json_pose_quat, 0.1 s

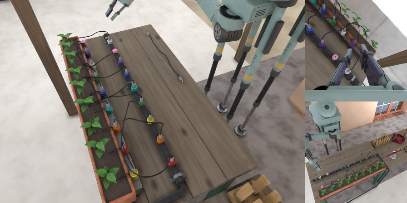R 729 -350 230, 81 29 -51, 55 -69 48, 21. Base. Camera 974 733 841, -26 -57 -78, -91 41 0
{"arm": {"position": [0.729, -0.350, 0.230], "rotation": [0.059, 0.775, 0.392, 0.492], "gripper": 0.021}, "base": [0.000, 0.000, 0.000]}

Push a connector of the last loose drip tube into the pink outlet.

{"arm": {"position": [0.695, -0.358, 0.183], "rotation": [0.076, 0.783, 0.470, 0.401]}}
